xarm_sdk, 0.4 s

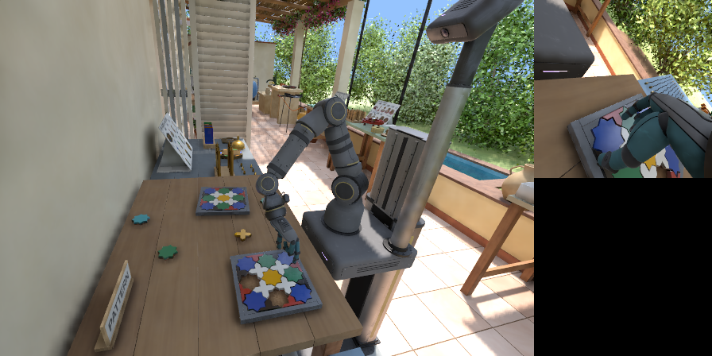R 323 129 43, 0 0 -100, -37 93 0, 39, tips 13 4 104, 13 75 105, 6 36 61. Base. Camera 555 651 561, -25 -87 -43, -97 25 7
arm.set_servo_cartesian([322.6, 129.5, 43.5, -179.9, -0.1, -158.2])
arm.set_gripper_position(416)
arm.move_thumb(13.3, 3.6, 104.2)
arm.move_index(12.8, 75.2, 105.3)
arm.move_middle(5.5, 36.1, 61.4)
base.move(0.0, 0.0, 0.0)

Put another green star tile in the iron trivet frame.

arm.set_servo_cartesian([316.0, 62.3, 55.2, -179.9, 0.0, -168.3])
arm.set_gripper_position(413)
arm.move_thumb(13.2, 3.7, 104.3)
arm.move_index(12.8, 75.4, 105.5)
arm.move_middle(5.5, 37.1, 62.1)
